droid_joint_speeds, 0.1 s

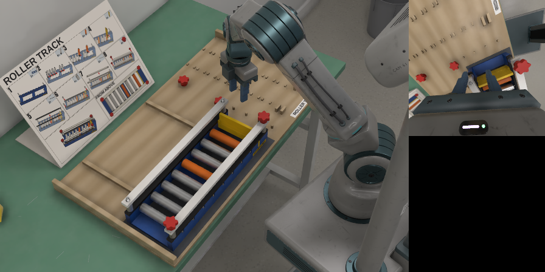R joints -39 35 -54 117 38 49 62, 498 -26 954, 0 0 -100, -99 16 0, 41. Torso joints 538. Base. Camera -303 790 2088, 50 -42 -76, -68 -73 -4

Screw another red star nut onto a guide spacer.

[0.50, 0.07, 0.55, -0.34, -0.28, 0.04, -1.38, 0.62, -0.001, 0.000, 0.000, 0.00]
